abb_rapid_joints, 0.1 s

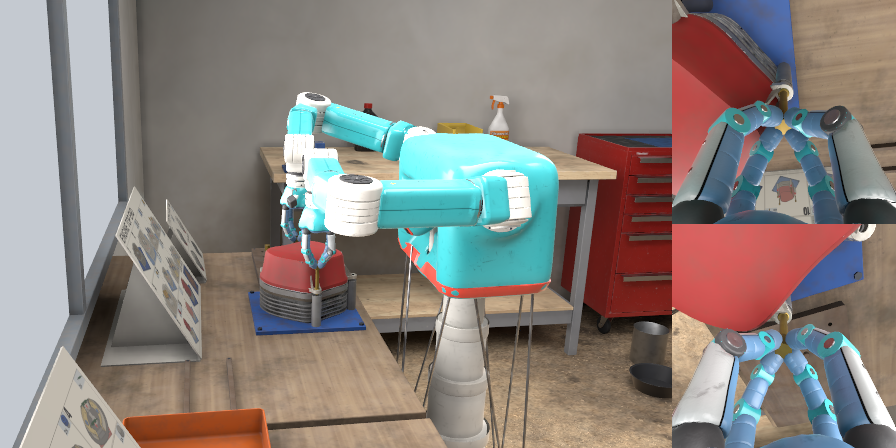R joints 97 55 -85 118 100 -78 144, 383 -148 976, 0 0 -100, 46 -89 0, 7, tips 0 -12 122, 11 0 123, 0 9 122, -9 0 123. L joints 88 37 -69 112 -87 92 -139, 366 62 978, 0 0 -100, -61 79 0, 7, tips 0 10 122, 11 0 123, 0 -10 123, -10 0 123. Torso joints 428. Base. Camera 600 1528 1469, -18 -95 -26, -98 17 3
T_ROB_R: MoveAbsJ [97.2,54.6,-84.7,118.3,100.2,-78.4,144.2], vmax, fine, tool0;
T_ROB_R: g_MoveTo 6.8;
T_ROB_R: Set_thumb [0.0,-11.5,122.4];
T_ROB_R: Set_index [11.4,0.0,123.2];
T_ROB_R: Set_middle [0.0,8.7,121.8];
T_ROB_R: Set_ring [-9.2,0.0,122.9];
T_ROB_L: MoveAbsJ [87.8,36.5,-68.8,112.2,-86.9,92.5,-138.8], vmax, fine, tool0;
T_ROB_L: g_MoveTo 6.7;
T_ROB_L: Set_thumb [0.0,9.8,121.8];
T_ROB_L: Set_index [10.6,0.0,122.6];
T_ROB_L: Set_middle [0.0,-10.3,122.9];
T_ROB_L: Set_ring [-10.1,0.0,122.7];
Set_torso [428.1];
Set_base [0.0,0.0,0.0];

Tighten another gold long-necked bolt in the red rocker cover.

T_ROB_R: MoveAbsJ [97.6,54.5,-85.1,118.3,100.5,-78.2,155.6], vmax, fine, tool0;
T_ROB_R: g_MoveTo 0.0;
T_ROB_R: Set_thumb [0.0,12.9,104.7];
T_ROB_R: Set_index [-23.6,-2.0,92.2];
T_ROB_R: Set_middle [1.0,-20.3,97.8];
T_ROB_R: Set_ring [24.8,-2.0,91.9];
T_ROB_L: MoveAbsJ [87.8,36.6,-68.8,112.3,-86.9,92.5,-139.0], vmax, fine, tool0;
T_ROB_L: g_MoveTo 0.0;
T_ROB_L: Set_thumb [0.0,-11.9,106.0];
T_ROB_L: Set_index [-23.3,-1.0,92.7];
T_ROB_L: Set_middle [-1.0,23.8,93.9];
T_ROB_L: Set_ring [23.1,-1.0,94.6];
